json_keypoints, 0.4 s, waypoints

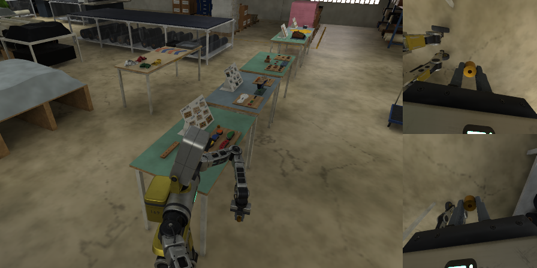R 429 -313 91, 1 0 -100, -5 -100 0, 26. L 343 141 104, 1 0 -100, 100 -8 1, 26. Base. Camera 277 -842 1313, -14 83 -54, 98 17 1
{"right": {"points": [428.2, -313.1, 211.0, 430.0, -289.5, 91.1, 427.8, -335.8, 90.9]}, "left": {"points": [342.3, 140.7, 224.1, 366.2, 139.4, 104.2, 319.9, 143.3, 103.9]}, "base": [0.0, 0.0, 0.000]}

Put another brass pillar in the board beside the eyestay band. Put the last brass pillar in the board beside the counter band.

{"right": {"points": [430.4, -311.8, 211.1, 431.6, -294.0, 91.1, 430.0, -328.9, 91.0]}, "left": {"points": [344.0, 141.4, 224.2, 361.9, 140.4, 104.3, 327.0, 143.4, 104.2]}, "base": [70.0, 3.3, 0.093]}
